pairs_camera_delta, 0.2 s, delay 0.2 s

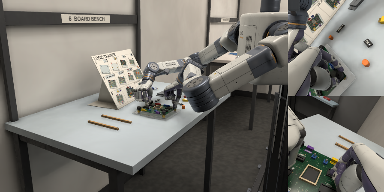R 13 49 1319, 8 99 -10, -52 -5 -86, 0, tips 21 44 80, 18 41 122, 6 43 75, -10 40 66, -22 39 60. L 150 43 1323, 1 96 27, 69 19 -70, 0, tips 5 -37 124, 27 -56 125, 7 -45 69, -10 -42 62, -21 -40 56. Base. Camera 433, 0 -96 -27

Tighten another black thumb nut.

R: position x=+3 y=+15 z=+8 rotation rx=+0.7 ry=-0.1 rz=-0.7 thumb thumb_x=+1 thumb_y=+0 thumb_z=+1 index index_x=+0 index_y=-3 index_z=-1 middle middle_x=+0 middle_y=+0 middle_z=+0 ring ring_x=+0 ring_y=+0 ring_z=+1 little little_x=+0 little_y=+0 little_z=+0 | L: position x=-2 y=+1 z=+1 rotation rx=-0.1 ry=+0.1 rz=-0.1 grip=+9 thumb thumb_x=+2 thumb_y=+9 thumb_z=+0 index index_x=-3 index_y=-7 index_z=-1 middle middle_x=+0 middle_y=+0 middle_z=-1 ring ring_x=+0 ring_y=+0 ring_z=+0 little little_x=+0 little_y=+0 little_z=+0 | base forward=+0 left=+0 turn_left=+0.0
